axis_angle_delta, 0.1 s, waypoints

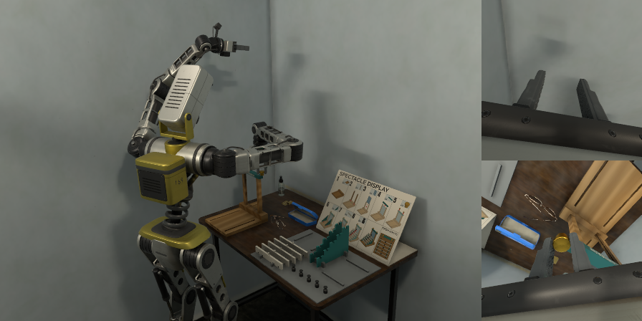R 465 -125 285, 0 -1 -100, -41 91 0, 24. L 539 -8 848, 90 -39 -17, -39 -92 0, 48. Base. Camera -1162 -1115 1018, 78 53 -33, 55 -84 -6

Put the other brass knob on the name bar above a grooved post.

right position: 2.6 3.7 0.5; rotation: 0.03 -0.06 1.00 9.2; gripper: 0.0
left position: 0.0 0.0 0.0
base: 0.0 0.0 0.0
